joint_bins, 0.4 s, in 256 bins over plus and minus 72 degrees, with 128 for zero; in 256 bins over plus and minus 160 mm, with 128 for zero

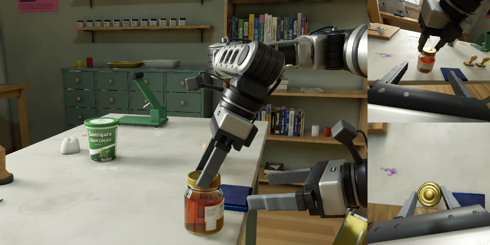R joints 86 18 -87 88 -120 96 97, 538 -80 103, 38 -22 -90, -50 -87 0, 58. L joints 76 47 -105 113 -39 -14 -68, 474 8 92, 52 -82 -25, -84 -54 0, 100. Torso joints 350. Camera 863 429 325, -48 -85 -21, -87 49 -1

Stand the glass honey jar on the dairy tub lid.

129 128 129 128 129 129 128 111 128 128 128 128 128 128 128 233 128
